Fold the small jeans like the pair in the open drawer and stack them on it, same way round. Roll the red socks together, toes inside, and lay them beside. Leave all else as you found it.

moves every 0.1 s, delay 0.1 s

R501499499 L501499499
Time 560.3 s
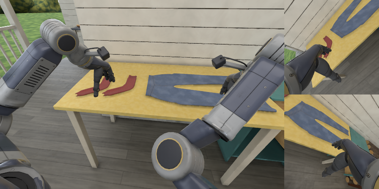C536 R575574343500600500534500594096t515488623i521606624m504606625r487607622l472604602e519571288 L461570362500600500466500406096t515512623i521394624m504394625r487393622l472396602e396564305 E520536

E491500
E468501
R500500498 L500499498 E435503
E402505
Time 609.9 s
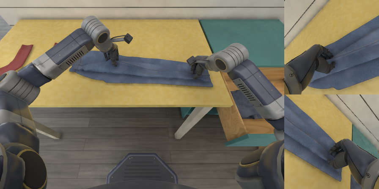C558 R562621354500600500501500600021t515529624i521565625m504566625r487566622l472568609e611594270 L465618368500598483500483402007t516459620i521440623m504434624r487436622l472434609e404580302 E500558

Ri500501500 Lt499506502
Rt500502500r500497500l500497500 Lm500500501r500501500
Rt501511497i500496499m500498499r500494500l500494500 Lt500504502i500498501r500499500l500499500
Rt502520494i499491497m500495498 L500499498t500506502i500496501m500499501r500496500l500496500e499496501
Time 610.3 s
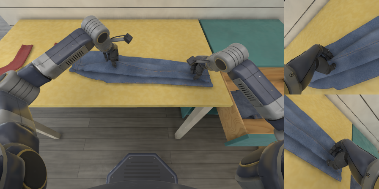C558 R562621354500600500501500600023t515528624i521566625m504566625r487566622l472567609e611594270 L465618369500598483500483402015t515466623i521438624m504434625r487439622l472437609e404580302 E500558

Rt502525490i499487496m500493497 Lt500507501i500495501r500494500l500494500
Rt502517493i500491497m500495498 Lm500499500r500495500
Rt500506498i500496499m500498500r500499500l500499500
Rt501505499i500495499m500498501r500498500 Lt500498500i500501500r500503500l500503500
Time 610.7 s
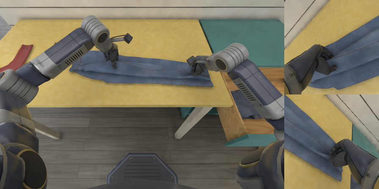C558 R562621354500600500501500600000t516549618i521558623m504560623r487561622l472563609e611594270 L465618368500599483500483401024t515472624i521433626m504433625r487433622l472431609e404579302 E500558

Rt501510496i499492498m500497500l500498500 Lt501491499i500505499m500502500r500507500l500506500
Rt499483506i500504502m500502502r500502500l500502500 Lt502483496i500509498m500505499
Lt502479493i500511497m500506498
Lt501487496i500507498r500502500l501503500
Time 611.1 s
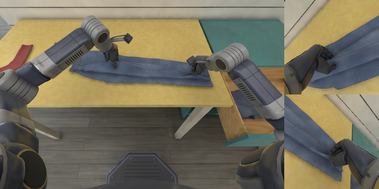C558 R562621354500600500501500600000t516548619i520558624m504558624r487560622l472562609e611594270 L465618368500598483500483401013t516465623i521438625m504435625r487438622l472436609e404579302 E500558

Lt500499500i500502500m500502500r500502500
Lt499504502i500500501m500500501r500502500l500502500
Lt499505502r500502500l500502500
Lt499505502r500502500l500502500
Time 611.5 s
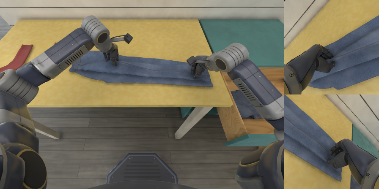C558 R562621354500600500501500600015t515532624i521562625m504561625r487562622l472564609e611594270 L465618368500598483500483402003t516458621i521441624m504439624r487441622l473439609e404579302 E500558

Lr500502500l500502500
Lt500502501i500499500r500502500l500502500
Lt500502500
Lt500502500
hold
Lt500501501
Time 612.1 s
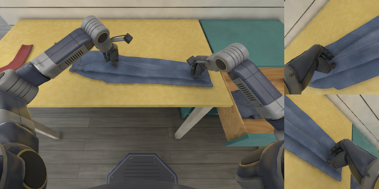C558 R562621354500600500501500600015t515532624i521562625m504561625r487562622l472564609e611594270 L465618368500598483500483402010t515464623i521440625m504439625r487444622l473442609e404579302 E500558

Rt500499500i500501500m500502500r500501500l500501500
R500498500 Lt500496499i500502500m500501500
R500497502t500497500i500503500m500503500r500502500l500503500 Lt501490497i500505499m500503500
R499498503 Lt502481493i499509497m500505499
R499498502t500497500i500503500m500502500r500503500l500503500 Lt503474488i499514494m501508497r500501500
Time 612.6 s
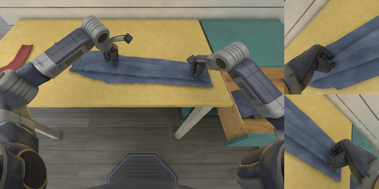C558 R562620355500600500501500600020t515529624i521564625m504564625r487564622l472567609e611593271 L465618368500598483500483402001t516458622i521443624m504441624r487444622l473442609e404579302 E500558

R499498502m500502500 Lt505468481i499519491m501510496l500501500
R500499502t500497500i500502500m500503500r500503500l500502500 Lt505468480i499521491r500502500l500502500
R500500501t500497500i500503500m500503500r500503500l500503500 Lt505467480m500509496
R500501501 Li497522490m500510496r500502500l500502500
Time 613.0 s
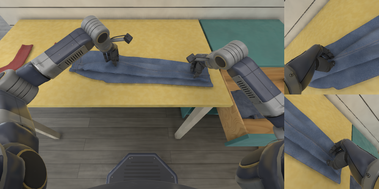C558 R562620356500600500501500600026t515526624i521567625m504567625r487568622l472570609e610593272 L465618368500598483500483402000t517453620i525442625m504444624r487446622l473444609e404579302 E500558

R500502501t500497500i500503500m500503500r501503500l500503500 Lr500502500l500502500
R500503501 Li495524489m501510496
Lt506471482i497525489
R499500499 Lr500501500l500501500
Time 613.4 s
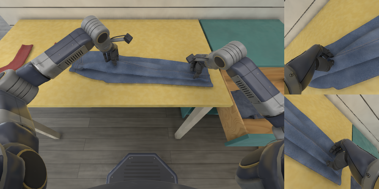C558 R562621357500600500501500600031t515524624i521570625m504570625r488570622l472572609e610593272 L465618368500598483500483402000t515451620i522441626m504444624r487447622l472445609e404579302 E500558

hold
Lt505470481i496526488m501511495r500502500l500501500
Ll500501500
Li496526488
R500500499
R500501499
R500502499
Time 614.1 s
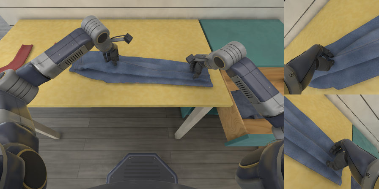C558 R562622357500600500501500600032t515524624i521570625m504570625r488571622l472572609e610594272 L465618368500598483500483402000t515451621i523441626m504444625r487449622l472447609e404579302 E500558

R500502499
R500502499
R500502499
hold
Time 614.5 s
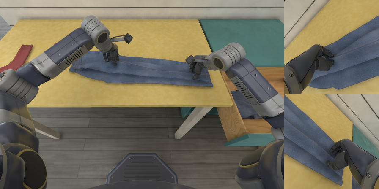C558 R562623357500600500501500600032t515524624i521570625m504570625r488571622l472572609e610594272 L465618368500598483500483402000t515451621i523441626m504444625r487449622l472447609e404579302 E500558

R499501499
R499502499
R500502499
R500502499
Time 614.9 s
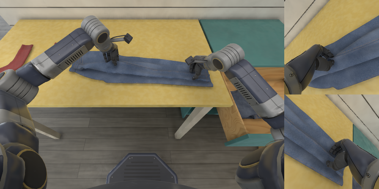C558 R562623357500600500501500600032t515523624i521570625m504570625r488571622l472572609e610595272 L465618368500599483500483401000t515451621i523441626m504444625r487449622l472447609e404579302 E500558

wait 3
Ri501501501
hold
Rm500501501
Rt500499500
Rt500502500i500499500m500498500r500498500l500498500
Rt500508499i500495499r500493500l500494500
Rt501519495i499490497m500495498
Rt502525492i499486496m500493498l501495500
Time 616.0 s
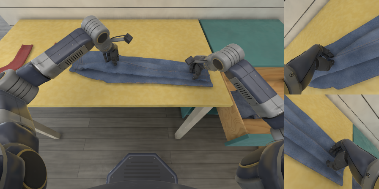C558 R562623357500600500501500600029t515525624i521568625m504569625r488568622l472570609e610595272 L465618368500599483500483401000t515451621i523441626m504444625r487449622l472447609e404579302 E500558

Rr500497499
Rt502515494i500489497m500494499r500497500l500497500
R500501499t501508497i500492498l500497500
Rt500503500i500494499m500498500r500497500l500497500
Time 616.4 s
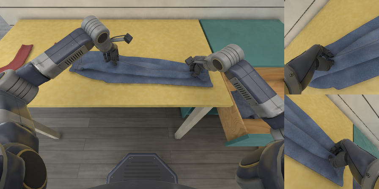C558 R562624357500600500501500600002t516544619i521560623m504563623r488562622l473565609e610595271 L465618368500598483500483402000t515451621i523441626m504444625r487449622l472447609e404579302 E500558

Rt500499502i500496500m500499501r500497500l500497500
R500502499t499496502i500498500m500500501r500497500l500497500
Rt499496502i500498500r500497500
R500502498t499496501i500499500r500499500l500499500
Rt499492503i500502501m500500501r500503499l500504500
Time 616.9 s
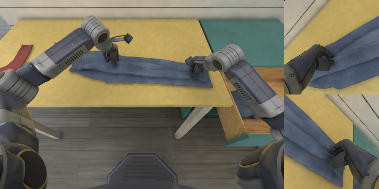C558 R562624357500600500501500600005t516540622i521559624m504561624r488558622l472560609e610595272 L465618368500599483500483401000t515451621i523441626m504444625r487449622l472447609e404579302 E500558

Rt500498501i500501500r500499499l500499500
Rt500506499i500497499m500499500
R500502499t501511496i500495498m500498499
Rm500497499
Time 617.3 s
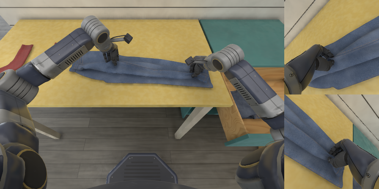C558 R562624357500600500501500600005t516540622i521558624m504561624r488558621l472559609e610595272 L465618368500599483500483401000t515451621i523441626m504444625r487449622l472447609e404579302 E500558

R500501499t502518492i499490496m500495498r500499500
Rt503527486i499484494m500492497
Rt505531482i499482493m500491497
R500502498t505532481i500480492l500499500
Rt505532480i500479491m501490496r500498500l500498500
R500502499t505532481l500498500
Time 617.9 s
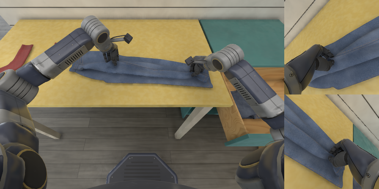C558 R562624357500600500501500600000t516543621i523558624m504559624r488557621l472559609e610595272 L465618368500599483500483401000t515451621i523441626m504444625r487449622l472447609e404579302 E500558

Rm501489496r500497500l500498500
Rt507531481i501478490
Ri502477490
Rt507532481
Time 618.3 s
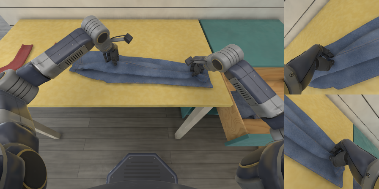C558 R561624357500600500500500600000t513545621i518559625m504558624r488554621l472556609e610595272 L465618368500599483500483401000t515451621i523441626m504444625r487449622l472447609e404579302 E500558

hold
Rm500489495l500499500
Rt506532480r500499500
Ri499476489
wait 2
R501499499500500500500 L500497499502500500500
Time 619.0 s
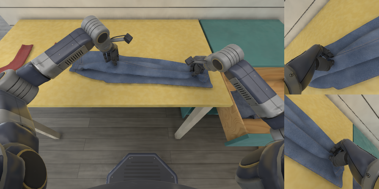C558 R562624357500600500501500600000t515545621i520559625m504558624r488553621l472555609e610595272 L465618368500599483500483401000t515451621i523441626m504444625r487449622l472447609e404579303 E500558

R501495500501500500500 L500493499503500500500
R501490501502500500500 L500490499505500500500
R501486502503500500500 L500487499506500500500
R500484502504500500500 L500485499507500500500
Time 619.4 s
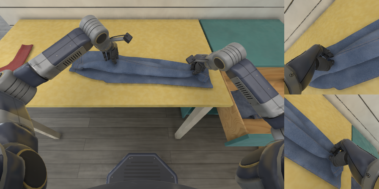C558 R562621357500600502500498600000t515545621i520559625m504558624r488553621l472555609e610595271 L465615368500599488500488401000t515451621i523441626m504444625r487449622l472447609e403578301 E500558

R500483502504500500500 L499485499507500500500
R501484502503500500500 L499486499507500500500
R501485502503500500500 L500487499506500501500
R500488501503500500500 L500489499505500501500
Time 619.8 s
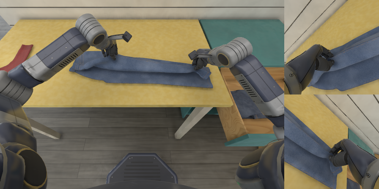C558 R562614359500600507500493600000t515545621i520559625m504558624r488553621l472555609e610593272 L465609369500600499500499400000t515451621i523441626m504444625r487449622l472447609e401578300 E500558

R500491500 L500492499504500500500
R501495500501500500500 L499496499
R500498500
hold
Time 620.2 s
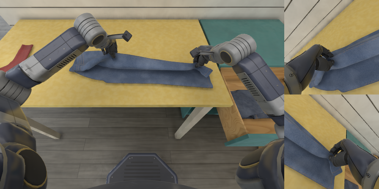C558 R562611360500600510500490600000t515545621i520559625m504558624r488553621l472555609e611592273 L465606369500600503500503400000t515451621i523441626m504444625r487449622l472447609e400577300 E500558

L500499499
hold
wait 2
R500496499501500500500e502496500 L499496499502500500500e498496500
R501493499502500500500 L499491499504500500500
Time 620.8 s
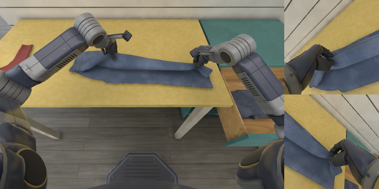C558 R562611360500599510500490599000t515545621i520559625m504558624r488553621l472555609e611592273 L465606369500600504500504400000t515451621i523441626m504444625r487449622l472447609e400577300 E500558

R501489499504500500500 L500485499505500500500
R501486499505500499500 L500482499506500500500
R501485500505500499500 L500481498507500500500
R502485500505500500500 L499481498507500500500
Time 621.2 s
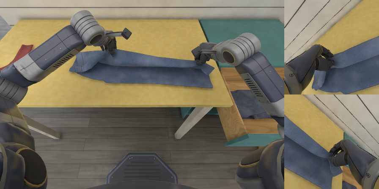C558 R563606360500599517500483599000t515545621i520559625m504558624r488553621l472555609e612591272 L465599369500599513500513401000t515451621i523441626m504444625r487449622l472447609e399575299 E500558

R502485500505500500500 L499481499507500500500
R501486499504500500500 L499482499507500500500e496493499
R501488499503500500500 L499485499506500500500
R501491499503500500500 L499489499504500500500
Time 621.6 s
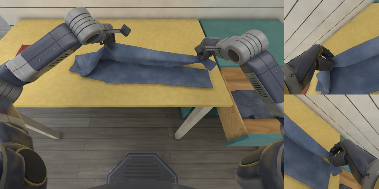C558 R563600361500597523500477597000t515546621i520559625m504558625r488553621l472555609e612590272 L465591370500597523500523403000t515451621i523441626m504444625r487449622l472447609e397572299 E500558

L500494499
hold
hold
hold
hold
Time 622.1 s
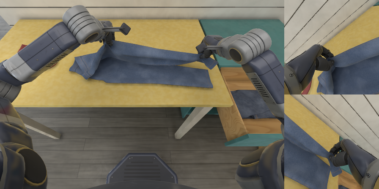C558 R563599361500597524500476597000t515546621i520559625m504558625r488553621l472555609e613590271 L465590370500597524500524403000t515451621i523441626m504444625r487449622l472447609e397572299 E500558

hold
R500502500501500500500 L499504494503500500500
R500504502503500500500 L498510489505500500500
R500504502504500500500 L498512488506500500500
R500504501504501500500e499504495 L498512488506500500500
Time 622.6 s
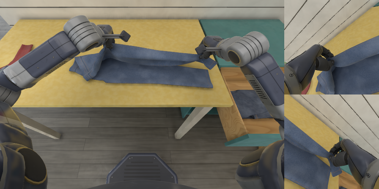C558 R563600362500596527500473596000t515546621i520559625m504558625r488553621l472555609e612591271 L465593367500596529500529404000t515451620i523441626m504444625r487449622l472447609e396575297 E500558

R500505501503501500500 L499513488506500500500
R500505501503500500500 L499513488506500500500
R499505500503500500500 L498513489506500500500
R499505499504500500500 L499513489505500500500e495512488
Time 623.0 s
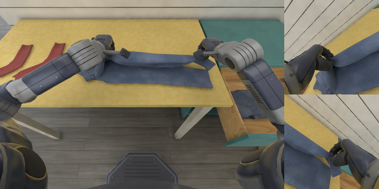C558 R563602363500595532500468595000t515546621i520559625m504558625r488553621l472555609e612594268 L464599363500593538499538407000t515451620i523441626m504444625r487449622l472447609e393582291 E500558

R500505499504500499500 L499514488504500500500e496511488
R500506499503500499500 L498515487504500500500e496513486
R500506499503500500500 L498517487504500500500e497515484
R499507498504500500500 L498518487503500500500e498515484
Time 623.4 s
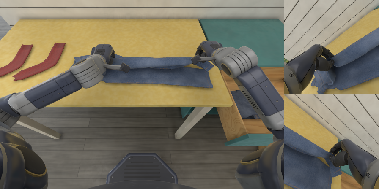C558 R563605363501593537500463593000t515546621i520559625m504558625r488553621l472555609e610598265 L464605358500590544499544410000t515451620i523440626m504444625r487449622l472447609e391587285 E500558

R499506498504500500500 L498517488503500500500e498513484
R500506498503500500500 L499514489503500500500e498512485
R500504499503500500500 L498511492503500500500e499509488
R500502499504500500500t506531481i499476489 L498508494503500500500e499507490
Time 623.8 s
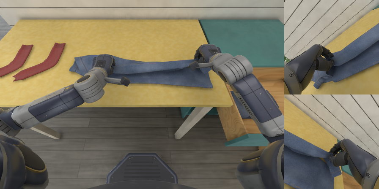C558 R562608363500591541500459591000t515546621i520559625m504558625r488553621l472555609e608602261 L464612354500588548499548412000t515451620i523440626m504444625r487449622l472447609e390594278 E500558

Rt504523488i500481493m501491497r500501500l500501500 L499504497502500500500e500504495
Rt501504498i499492497m500498499r500505500l500505500 L499500499e500500499
Rt499489503i498500500m500502501r500507500l500507500 Le500499501
Rt498488503i498502500m500503500r500506500l500506500
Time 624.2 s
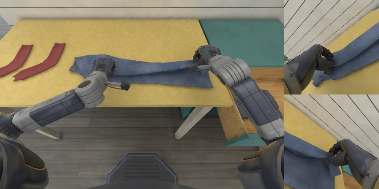C558 R562608363500590544500456590000t516544622i522559625m504558625r488556621l472558609e607604259 L463614353500587550499550414000t515451620i523440626m504444625r487449622l472447609e390596276 E500558

Rt499488503i499502500m500503500
hold
Rt500499500
Rt500499499i500503500m500503500r500503500l500503500
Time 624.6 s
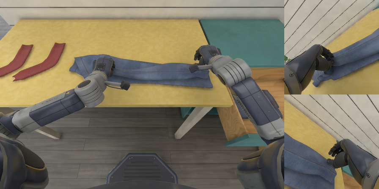C558 R563608363501590544500456590015t515531625i521560625m504561625r488560621l472563609e607604259 L463614353500587550499550413000t515451620i523440626m504444625r487449622l472447609e390595276 E500558

hold
hold
Rt500499500
Rt500497500i500503500m500503500r500504500l500504500
hold
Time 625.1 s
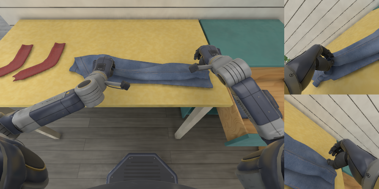C558 R563608363500590544500456590018t515530624i521563625m504564625r488563621l472566609e607604259 L463614353500587550499550413000t515451620i523440626m504444625r487449622l472447609e390595276 E500558

hold
hold
Rt500496500i500503500m500503500r500503500l501503500
hold
Rl500502500
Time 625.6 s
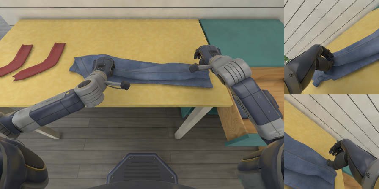C558 R563608363500590544500456590025t515527624i521567625m504567625r488568621l472570609e607604259 L463614353500587550499550413000t515451620i523440626m504444625r487449622l472447609e390595276 E500558

hold
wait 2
R502498499500499500500
R505497499501497500500
R509496498501494500500
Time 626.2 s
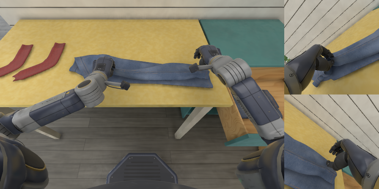C558 R563608363500590544499456590030t515524624i521569625m504569625r488570621l472572609e608603258 L463614353500587550499550413000t515451620i523440626m504444625r487449622l472447609e390595276 E500558

R511495498501491501500i500501500
R513493498502489501500
R515493497503488501500m500501500r500501500l500501500
R517494496503485501500
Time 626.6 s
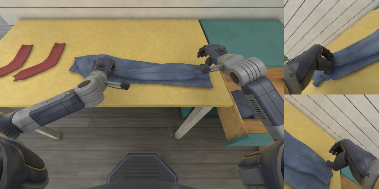C558 R567606363494589545489454588030t515524624i521570625m504569625r488570621l472572609e613599253 L463614353500587550499550413000t515451620i523440626m504444625r487449622l472447609e390595276 E500558

R519495497503484501500
R519496497503484501500e513473488
R517497497503484502500t500499500e502495493
R515498497503484502500
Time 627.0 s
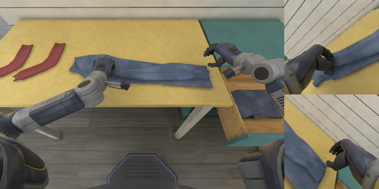C558 R575604362483587546469451581031t515524624i521570625m504570625r488571621l472572609e620586246 L463614353500587550499550413000t515451620i523440626m504444625r487449622l472447609e390595276 E500558

R513499496503483502500
R512500496504483503500
R511503496505483504500
R511507495505483504500
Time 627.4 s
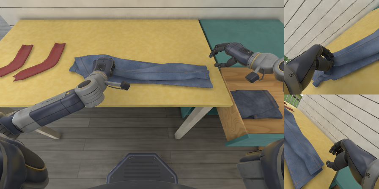C558 R581604360468584544453445569032t514523624i521570625m504570625r488571621l472572609e617593246 L463614353500587550499550413000t515451620i523440626m504444625r487449622l472447609e390595276 E500558

R510509495504484505500
R510512494504484505500e496503517
R509514494504484504500e498500519
R507514495504486504500e498499520
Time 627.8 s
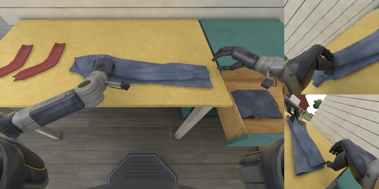C558 R585608358452578540442437552032t514523624i521570625m504570625r488571621l472572609e613598253 L463614353500587550499550413000t515451620i523440626m504444625r487449622l472447609e390595276 E500558

R505513495504487504500
R504512495503489503500
R503510496502491502500
R502508497501494501500
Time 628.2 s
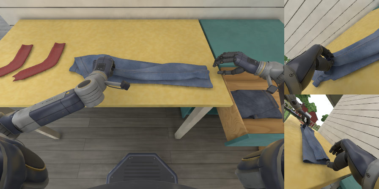C558 R588613356440572534437431536032t514523624i521570625m504570625r488571621l472572609e612597261 L463613353500587550499550413000t515451620i523440626m504444625r487449622l472447609e390595276 E500558

R500506498501496501500
R500502498
R500500498500499500500
hold
